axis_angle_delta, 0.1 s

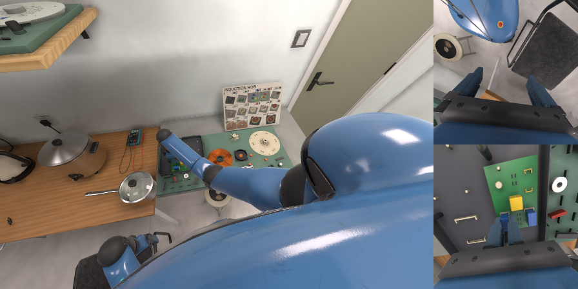R 583 -4 855, 0 -1 -100, -96 29 0, 15. L 220 248 861, 0 0 -100, -20 98 0, 94. Base. Camera 94 -32 1620, 51 -26 -82, -45 -89 0

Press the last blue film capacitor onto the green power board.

right position: -0.1 0.1 -0.3; rotation: 0.76 0.65 0.06 0.2; gripper: 0.0
left position: 0.0 0.0 0.0
base: 0.0 0.0 0.0
